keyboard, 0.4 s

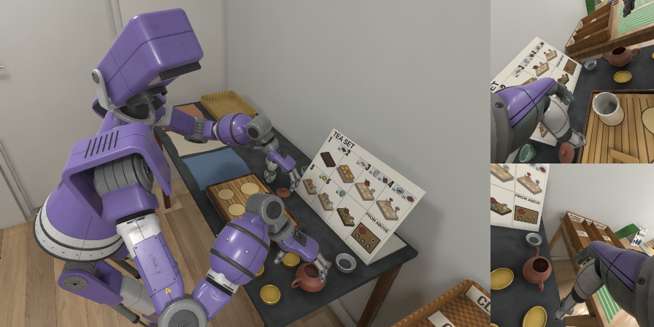R 166 709 528, -1 100 0, 97 1 -24, 96, tips 15 -12 123, 21 106 124, 4 106 125, -13 107 122. L 151 726 889, -1 100 0, -92 -1 40, 74, tips 15 -2 124, 24 -91 125, 7 -91 125, -10 -40 66. Base. Camera 1636, 2 59 81, 100 -3 0

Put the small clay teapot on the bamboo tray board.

R> d35 f13 w32 e7 L> d18 f7 w64
